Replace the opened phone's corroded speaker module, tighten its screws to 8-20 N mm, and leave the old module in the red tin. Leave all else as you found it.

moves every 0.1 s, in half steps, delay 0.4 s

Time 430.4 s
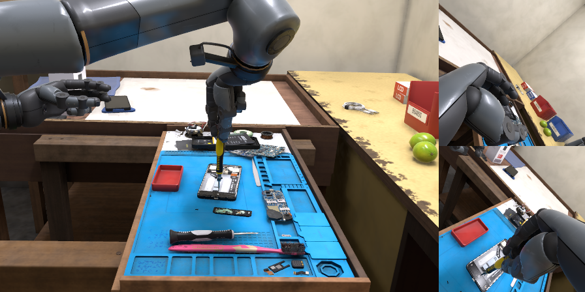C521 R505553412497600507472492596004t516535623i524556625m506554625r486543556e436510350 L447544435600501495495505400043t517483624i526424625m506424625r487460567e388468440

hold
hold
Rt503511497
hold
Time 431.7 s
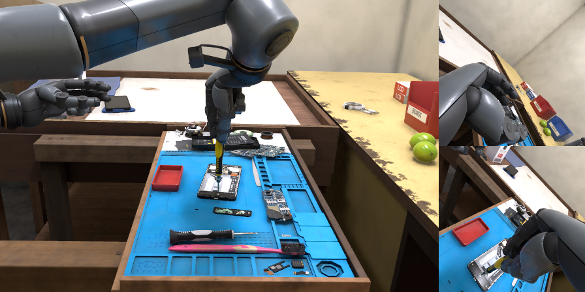C521 R504554412497600507472492596004t517535623i524556625m506554624r486543556e437512349 L447544435600501495495505400043t517483624i526424625m506424625r487460567e388468440

hold
R498502501
R498504501t501511496i500492497
R500506500
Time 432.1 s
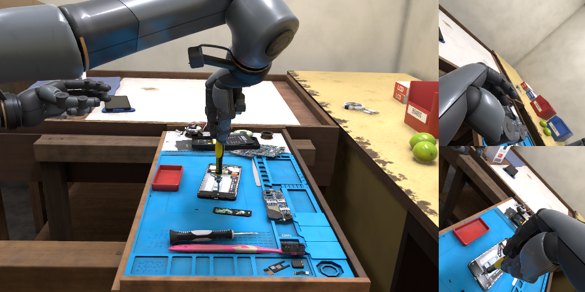C521 R504554412497600507472492596004t517535624i524556625m506554624r486543556e437512348 L447544435600501495495505400043t517483624i526424625m506424625r487460567e388468440

hold
hold
hold
R500502500500502500500
R500502500500520500500
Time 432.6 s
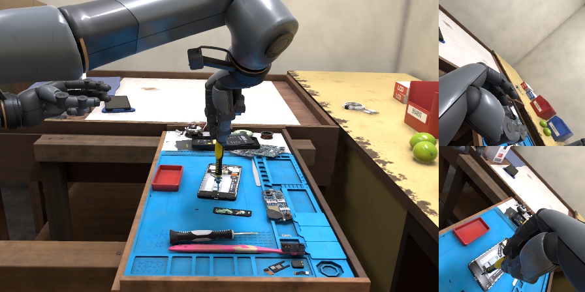C521 R504554412497600507472492596004t517535623i524556625m506554624r486543556e436512348 L447544435600501495495505400043t517483624i526424625m506424625r487460567e388468440

R500502500500540500500
R499502498500550500500
R499502498500554500500
R498504501500570500500
R498504504501590502500
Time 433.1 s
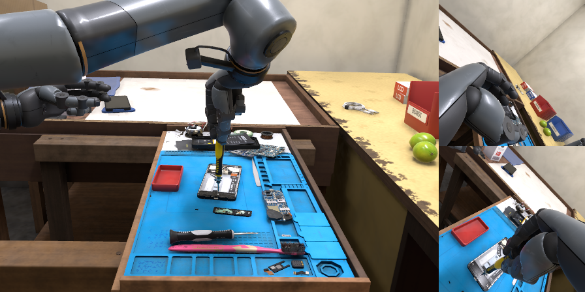C521 R504554412498600507482493598004t517535623i524556625m506554624r486543556e436519341 L447544435600501495495505400043t517483624i526424625m506424625r487460567e388468440

R498502504503604500500
R499502506502610499500
R501502507502610499500
R499502508500612500500
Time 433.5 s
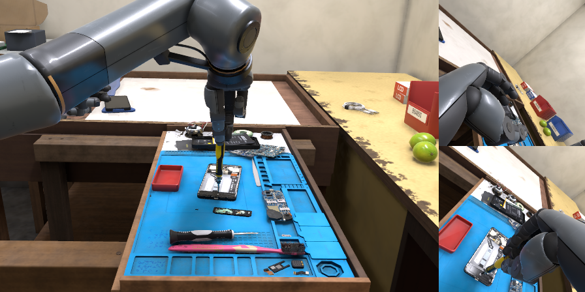C521 R505554412502600506529494596004t517535623i524556625m506554624r486543556e433530328 L447544435600501495495505400043t517483624i526424625m506424625r487460567e388468440

R499502506500612500500
R501502504499614498500
R501502504499614498500
R498502504499612498500
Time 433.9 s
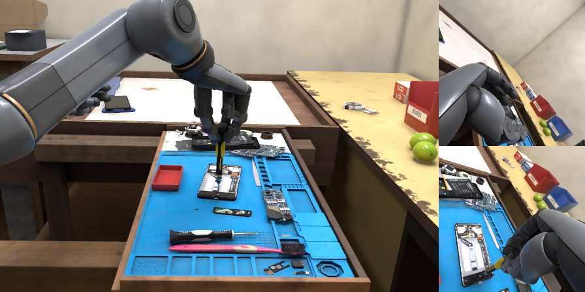C521 R505554412506600504588493546003t517535623i524556625m506554624r486543556e431536331 L447544435600501495495505400043t517483624i526424625m506424625r487460567e388468440

R498502504499598498500e489446608
R497502502498578501500e490438587
R498502501498564501500e488432576
R498502501498556501500e480426577
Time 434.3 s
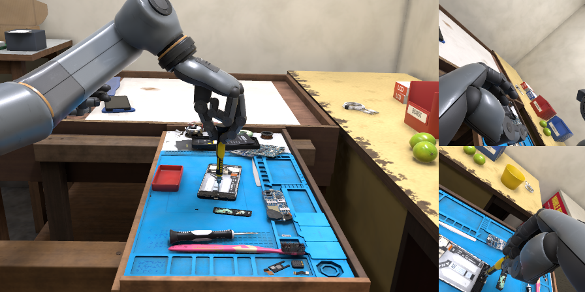C521 R505554413507600499594493466004t517535623i524556625m506554624r486543556e429532353 L447544435600501495495505400043t517483624i526424625m506424625r487460567e388468440

R500500500499540498500
hold
hold
R500500497500500500500
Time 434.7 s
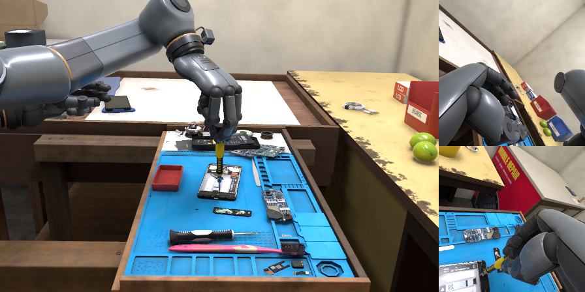C521 R504555413504600495561493421004t517535623i524556625m506554624r486543556e426518371 L447544435600501495495505400043t517483624i526424625m506424625r487460567e388468440

hold
hold
R501496502
R500492500
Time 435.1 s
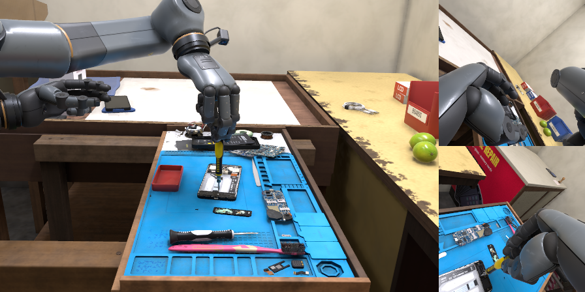C521 R504554413504600494551492414004t517535623i524556625m506554624r486543556e424515375 L447544435600501495495505400043t517483624i526424625m506424625r487460567e388468440

R503488498500482500500
R507488492500460500500e528552432
R508488484500450500500e520566428
R509486483500446500500e510562436
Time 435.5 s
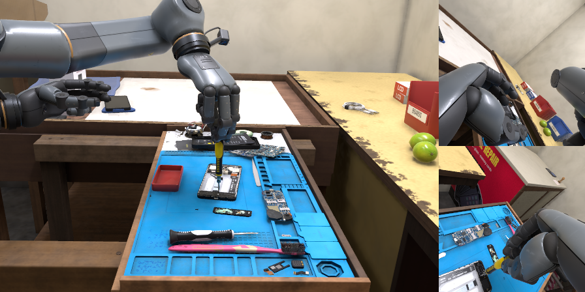C521 R504554413504600494550492414004t517535623i524556625m506554624r486543556e424514375 L447544435600501495495505400043t517483624i526424625m506424625r487460567e388468440

R514488482500430500500
R517494479500408500500
R520500474500392500500
R522500473500386500500
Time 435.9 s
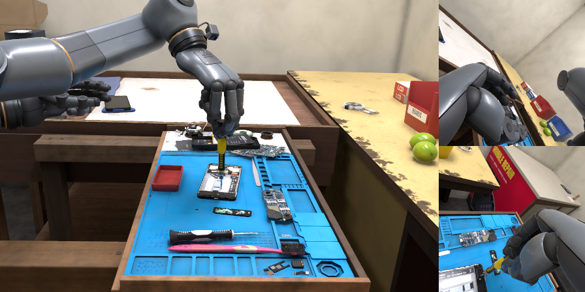C521 R506551411506600495573492432004t517535623i524556625m506554624r486543556e429526361 L447544435600501495495505400043t517483624i526424625m506424625r487460567e388468440

R519500475500386500500
R518500478501386502500
R521500478501388502500
R522498480503392500500
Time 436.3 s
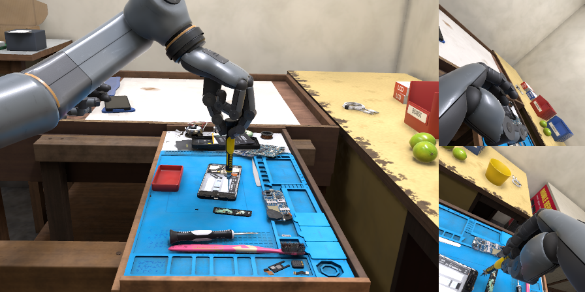C521 R510551407507600499600493495004t517535623i524556625m506554624r486543556e431535337 L447544435600501495495505400043t517483624i526424625m506424625r487460567e388468440

R520500484503404500500
R516504488503424500500
R513508490501436502500
R511510491500440500500
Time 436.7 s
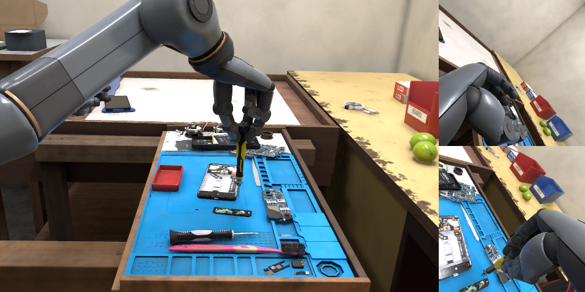C521 R514551401505600504571494570004t517535623i524556625m506554624r486543556e432531326 L447544435600501495495505400043t517483624i526424625m506424625r487460567e388468440

R508506494500454500500
R503502498500478500500
hold
hold
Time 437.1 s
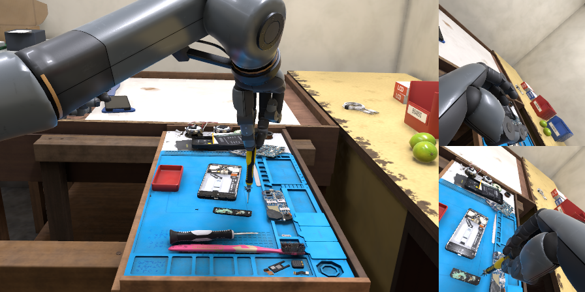C521 R517552399501600507523493597004t517535623i524556625m506554624r486543556e437520335 L447544435600501495495505400043t517483624i526424625m506424625r487460567e388468440

hold
hold
R496504498
R493506495
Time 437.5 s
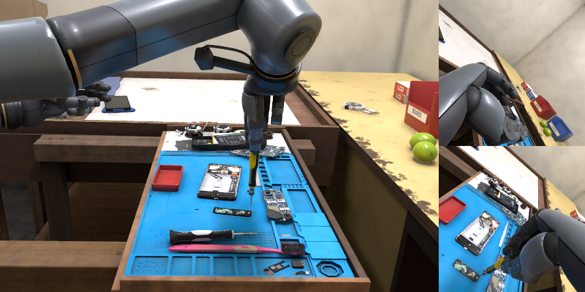C521 R518553398500600508508492599004t517535623i524556625m506554624r486543556e437515339 L447544435600501495495505400043t517483624i526424625m506424625r487460567e388468440

hold
R499502498
R500502500
hold
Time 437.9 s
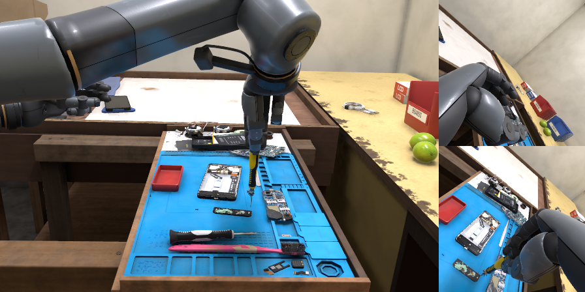C521 R517553398500600507508493599004t517535623i524556625m506554624r486543556e437517337 L447544435600501495495505400043t517483624i526424625m506424625r487460567e388468440

hold
hold
hold
R500502500
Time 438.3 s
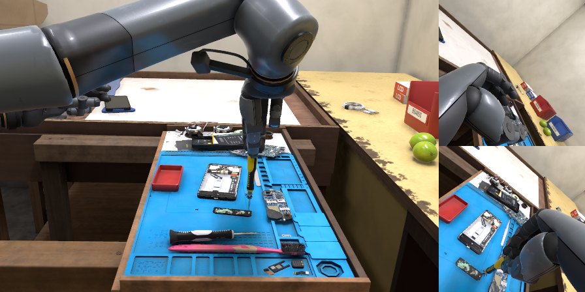C521 R517554397500600507508493599004t517535623i524556625m506554624r486543556e437517337 L447544435600501495495505400043t517483624i526424625m506424625r487460567e388468440

hold
R500502500
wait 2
R497500500
hold
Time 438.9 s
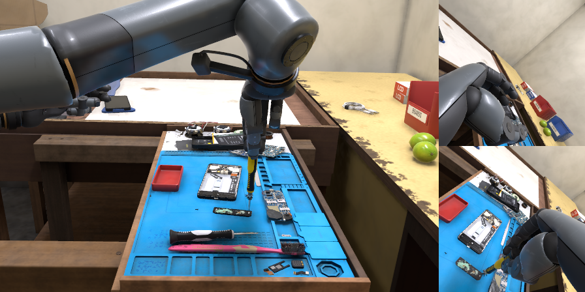C521 R517554397500600507508493599004t517535623i524556625m506554624r486543556e437517337 L447544435600501495495505400043t517483624i526424625m506424625r487460567e388468440

hold
hold
hold
R501498502
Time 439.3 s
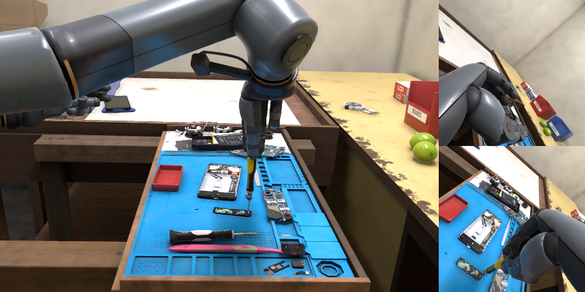C521 R517555397500600507508493599004t517535623i524556625m506554624r486543556e437518337 L447544435600501495495505400043t517483624i526424625m506424625r487460567e388468440

R501496502
R500494500
hold
R500494500
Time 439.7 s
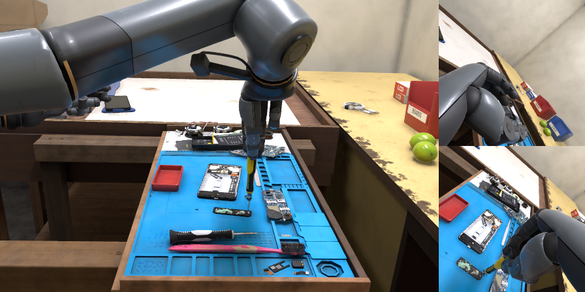C521 R517554397500600507508493599004t517535623i524556625m506554624r486543556e437518337 L447544435600501495495505400043t517483624i526424625m506424625r487460567e388468440

R500492500
R500486500
R499484498
R499488498
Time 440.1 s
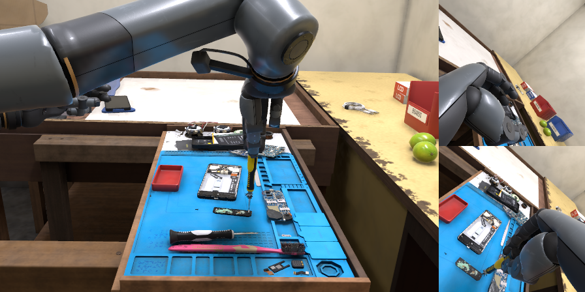C521 R517553397500600508508493599004t517535623i524556625m506554624r486543556e437517337 L447544435600501495495505400043t517483624i526424625m506424625r487460567e388468440

hold
hold
hold
R492498519
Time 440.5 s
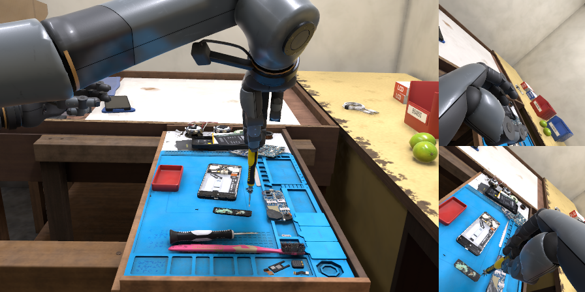C521 R517551397500600507508493599004t517535623i524556625m506554624r486543556e437516337 L447544435600501495495505400043t517483624i526424625m506424625r487460567e388468440

R483498536500498500500
R479500545
R479502545
R481504543
R483508539500498500500
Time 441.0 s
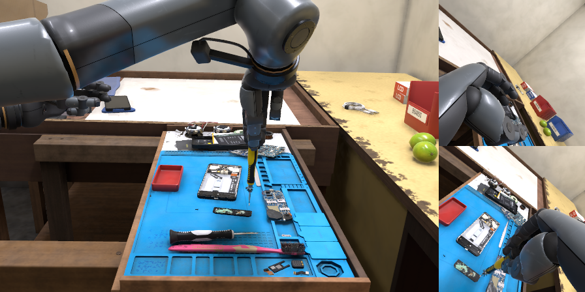C521 R516551400500600508508492599004t517535623i524556625m506554624r486543556e437517338 L447544435600501495495505400043t517483624i526424625m506424625r487460567e388468440

R487506526
hold
hold
hold
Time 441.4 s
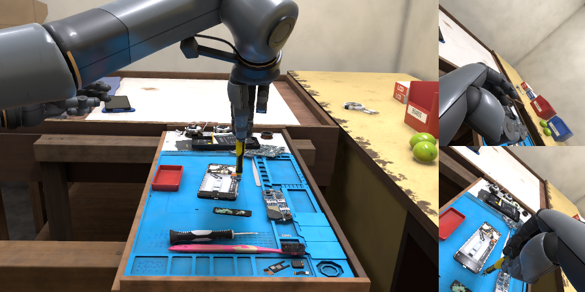C521 R512551409500600507507493599004t517535623i524556625m506554624r486543556e436519341 L447544435600501495495505400043t517483624i526424625m506424625r487460567e388468440

hold
R500502500
R500504500
R500504500
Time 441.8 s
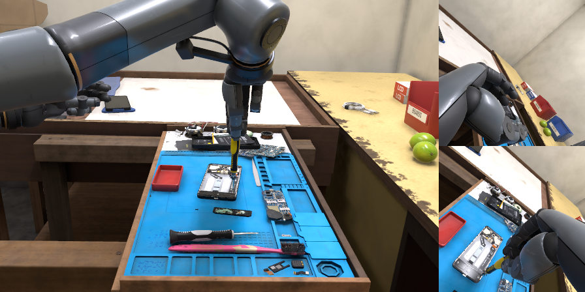C521 R511552411500600507506493600004t517535623i524556625m506554624r486543556e436519342 L447544435600501495495505400043t517483624i526424625m506424625r487460567e388468440

R498502501
R498502501
hold
hold
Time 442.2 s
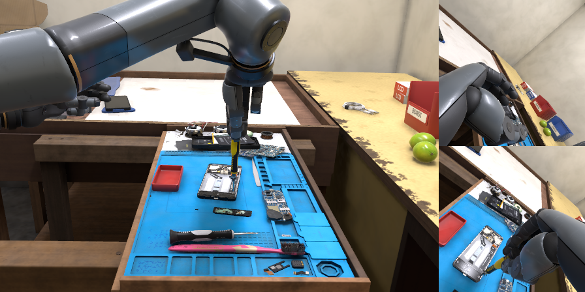C521 R511553411500600507506493600004t517535623i524556625m506554624r486543556e436519342 L447544435600501495495505400043t517483624i526424625m506424625r487460567e388468440

hold
R500498500t501511497
hold
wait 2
R499500498
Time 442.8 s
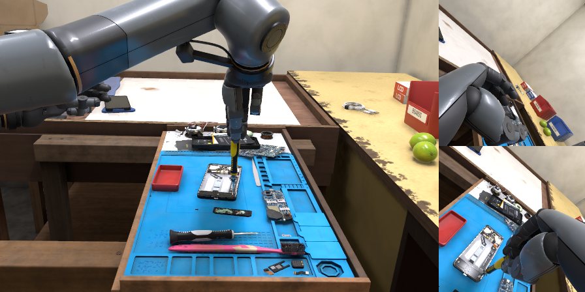C521 R511553411500600507506493600004t517535623i524556625m506554624r486543556e436519342 L447544435600501495495505400043t517483624i526424625m506424625r487460567e388468440

hold
hold
hold
hold
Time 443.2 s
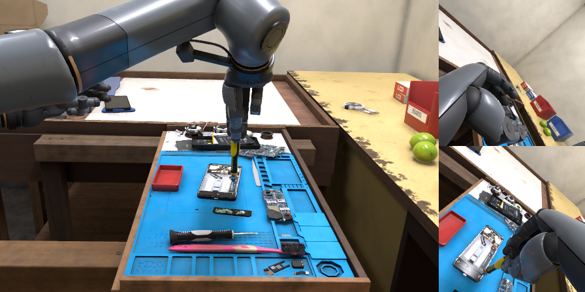C521 R511553411500600507506493600004t516535623i524556625m506554624r486543556e436520342 L447544435600501495495505400043t517483624i526424625m506424625r487460567e388468440

R499500498
R499502498
hold
hold
R500500500
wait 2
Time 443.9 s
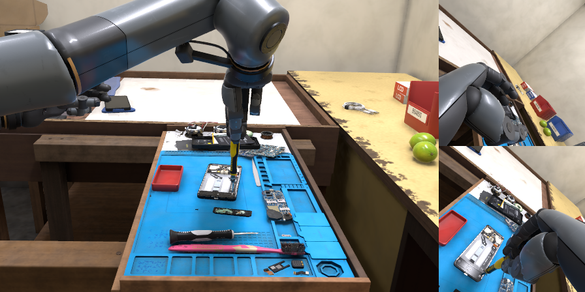C521 R511553411500600507506493600004t516535623i524556625m506554624r486543556e436520341 L447544435600501495495505400043t517483624i526424625m506424625r487460567e388468440

hold
R500500500
R500502500
hold
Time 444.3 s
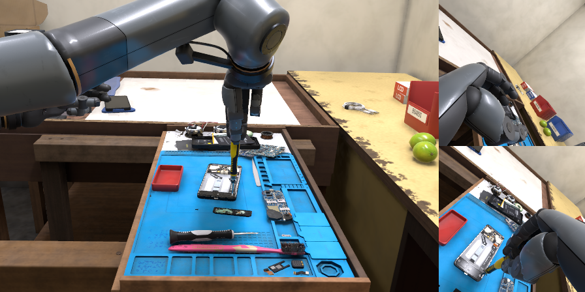C521 R511553411500600507506493600004t516535623i524556625m506554624r486543556e436520341 L447544435600501495495505400043t517483624i526424625m506424625r487460567e388468440

R500504500
hold
hold
hold
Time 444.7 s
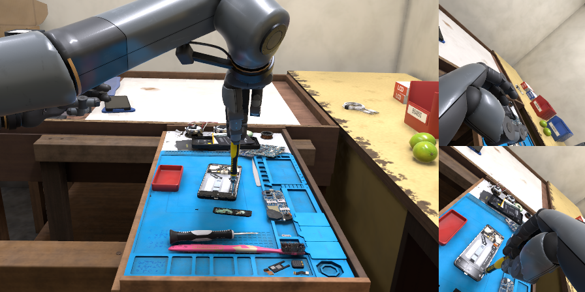C521 R511554411500600507506493600004t516535623i524556625m506554625r486543556e436520341 L447544435600501495495505400043t517483624i526424625m506424625r487460567e388468440

hold
R499498498
hold
R500498497
hold
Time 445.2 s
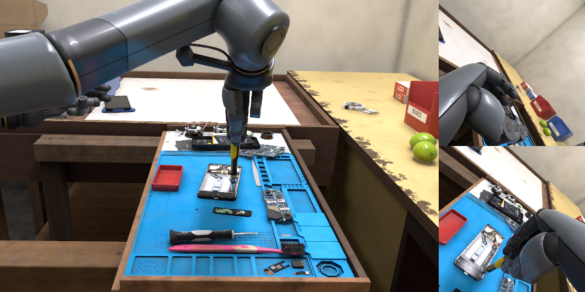C521 R511554411500600507506493600004t516535623i524556625m506554625r486543556e436520341 L447544435600501495495505400043t517483624i526424625m506424625r487460567e388468440

hold
hold
hold
R500498497
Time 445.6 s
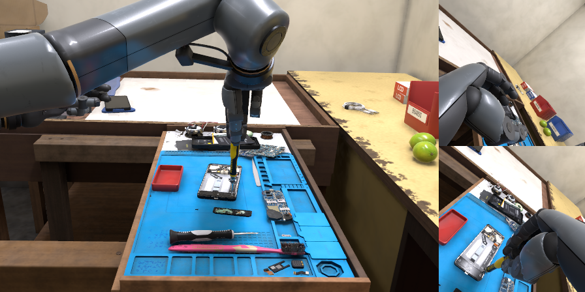C521 R511554411500600507506493600004t516535623i524556625m506554625r486543556e436520341 L447544435600501495495505400043t517483624i526424625m506424625r487460567e388468440

hold
hold
R500500497
hold
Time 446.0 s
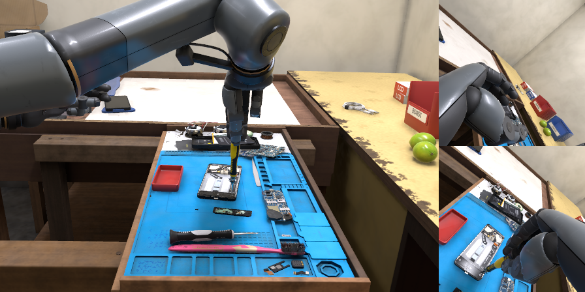C521 R511554411500600507506493600004t516535623i524556625m506554625r486543556e436520341 L447544435600501495495505400043t517483624i526424625m506424625r487460567e388468440

hold
hold
R501500502
hold
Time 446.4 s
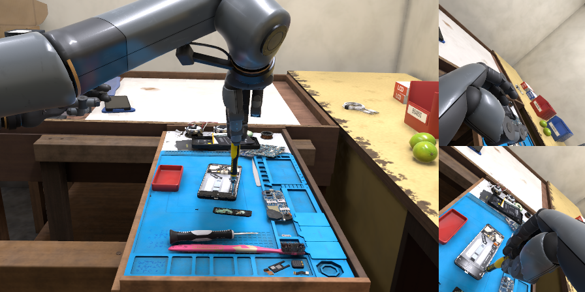C521 R511554410500600507506493600004t516535623i524556625m506554625r486543556e436520341 L447544435600501495495505400043t517483624i526424625m506424625r487460567e388468440

R500500503
hold
hold
hold
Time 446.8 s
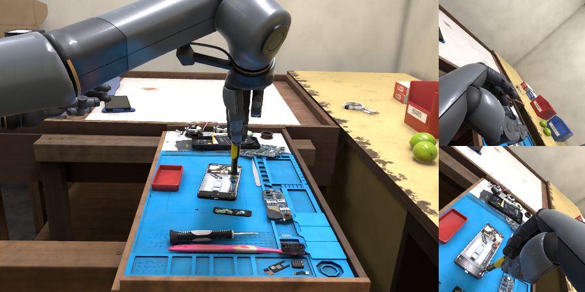C521 R511554410500600507506493600004t516535623i524556625m506554625r486543556e436520341 L447544435600501495495505400043t517483624i526424625m506424625r487460567e388468440

hold
hold
hold
hold
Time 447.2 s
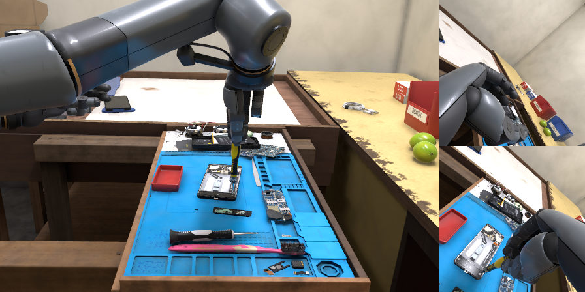C521 R511554410500600507506493600004t516535623i524556625m506554625r486543556e436520341 L447544435600501495495505400043t517483624i526424625m506424625r487460567e388468440

hold
hold
R500500500
hold
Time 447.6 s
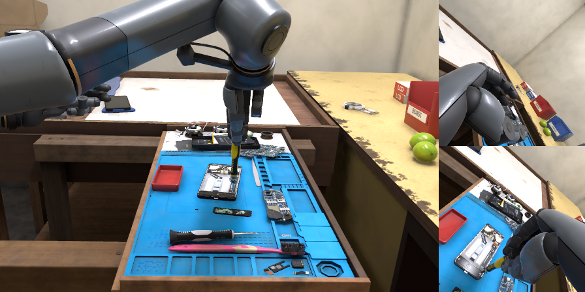C521 R511554410500600507506493600004t516535623i524556625m506554625r486543556e436520341 L447544435600501495495505400043t517483624i526424625m506424625r487460567e388468440

hold
R500500500
hold
hold
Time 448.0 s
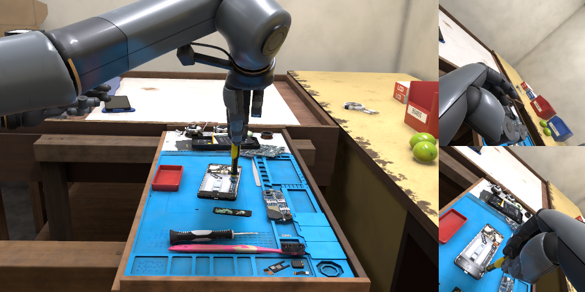C521 R511554410500600507506493600004t516535623i524556625m506554625r486543556e436520341 L447544435600501495495505400043t517483624i526424625m506424625r487460567e388468440

hold
R498500501
hold
R498500501
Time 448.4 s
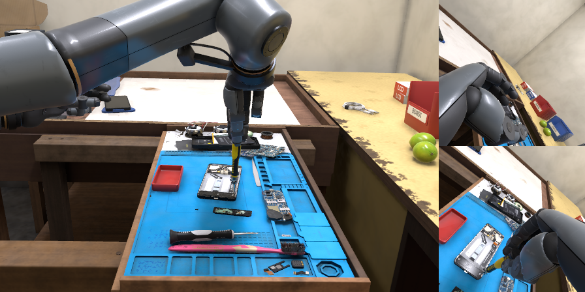C521 R511554410500600507506493600004t516535623i524556625m506554625r486543556e436520341 L447544435600501495495505400043t517483624i526424625m506424625r487460567e388468440

R498500501
hold
hold
R500502500
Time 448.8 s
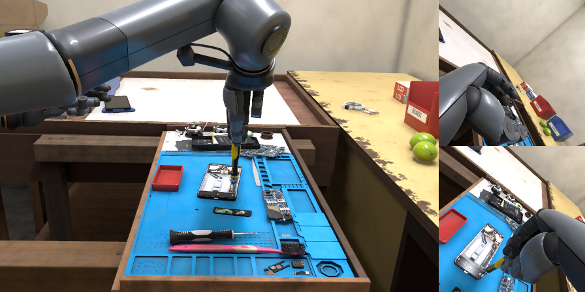C521 R511554411500600507506493600004t516535623i524556625m506554625r486543556e436520341 L447544435600501495495505400043t517483624i526424625m506424625r487460567e388468440

R500504500
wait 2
R500504500500536500500
R497504500500572500500e485562430
R494504499500590500500
R497506502501600502500
R498504507502606499500t503511497
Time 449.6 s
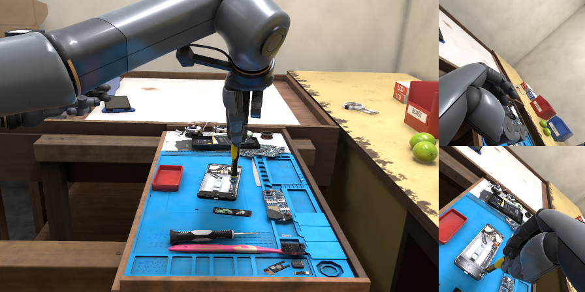C521 R511554411500600507509493599004t516535623i524556625m506554625r486543556e435523338 L447544435600501495495505400043t517483624i526424625m506424625r487460567e388468440

R499504508502608499500
R499504506500608500500
R501504504500608500500
R501504504499608498500
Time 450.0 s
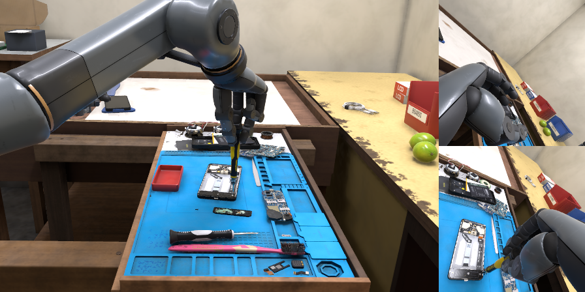C521 R511554411504600505570493571004t516535623i524556625m506554624r486543556e432533330 L447543435600501495495505400043t517483624i526424625m506424625r487460567e388468440

R499504506499610498500
R498504504497600500500
R497504502498580501500e491444591
R497504502498566501500e490432577
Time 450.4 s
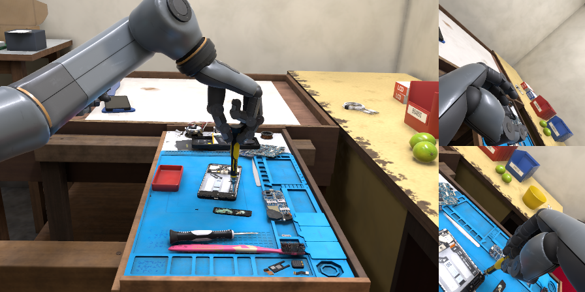C521 R511554412507600501600493500004t517535623i524556625m506553624r486543556e430534345 L447543435600501495495505400043t517483624i526424625m506424625r487460567e388468440

R500504500500558500500e483428582
R502504499499538498500
R499502498
hold
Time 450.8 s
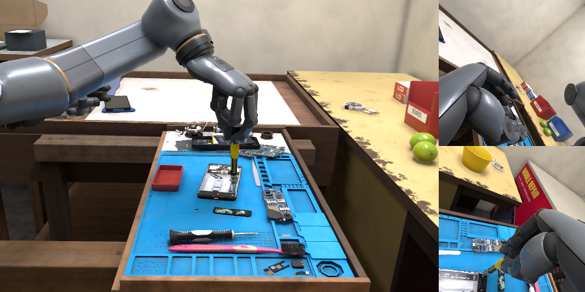C521 R511554412506600496579493438004t517535623i524556625m506553624r486543556e428522365 L447544435600501495495505400043t517483624i526424625m506424625r487460567e388468440

hold
R502496499t501511496
R501492502500496500500
R498492501500476500500
